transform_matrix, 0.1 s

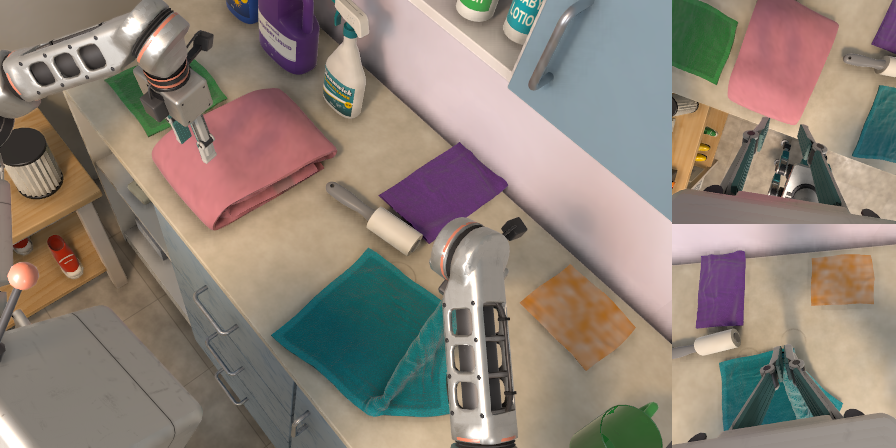R 801 -103 144, 40 5 -91, 12 -99 0, 3. L 601 371 213, 14 2 -99, 12 -99 0, 50. Camera 275 -238 1050, 41 34 -85, 73 -68 8
right matrix: 0.907 0.121 0.403 0.801 0.110 -0.993 0.051 -0.103 0.406 -0.002 -0.914 0.144; gripper: 0.003
left matrix: 0.983 0.121 0.136 0.601 0.120 -0.993 0.017 0.371 0.137 0.000 -0.991 0.213; gripper: 0.050

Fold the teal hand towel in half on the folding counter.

right matrix: 0.905 0.121 0.407 0.795 0.109 -0.993 0.053 -0.047 0.410 -0.004 -0.912 0.142; gripper: 0.000
left matrix: 0.983 0.121 0.136 0.601 0.120 -0.993 0.016 0.371 0.137 0.001 -0.991 0.213
